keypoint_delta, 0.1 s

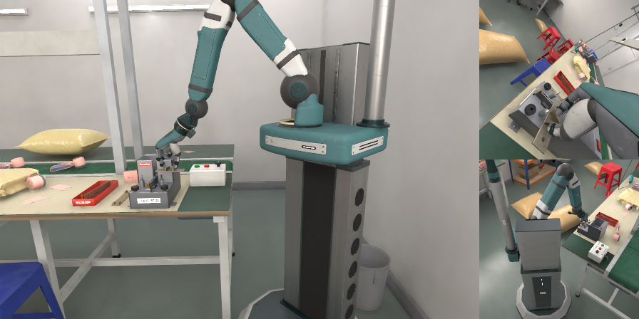R -256 277 1001, 1 99 17, -100 0 4, 10, tips 15 30 124, 15 64 125, 7 45 62. Base. Camera 419, -1 25 97, 100 2 0

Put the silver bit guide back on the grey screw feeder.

R457501499488500502507500500t502517495i503482494m500500500 B500500500
